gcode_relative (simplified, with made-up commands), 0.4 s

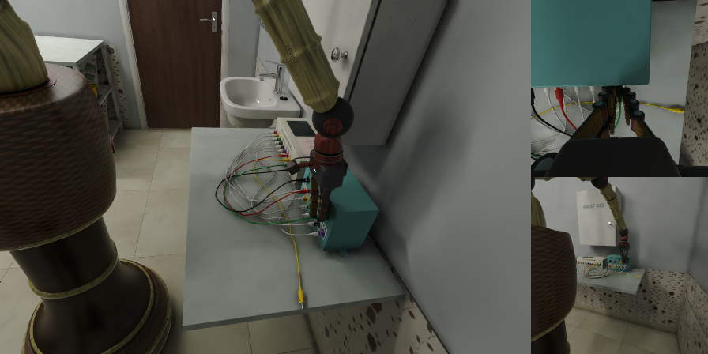R 638 -428 118, 14 -5 -99, -32 -95 0, 11. Base. Camera 207 -769 604, 46 66 -60, 86 -50 11

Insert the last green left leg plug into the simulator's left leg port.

G91 G1 X0.0 Y0.0 Z0.0 A0.0 B0.0 C0.0 S25.5
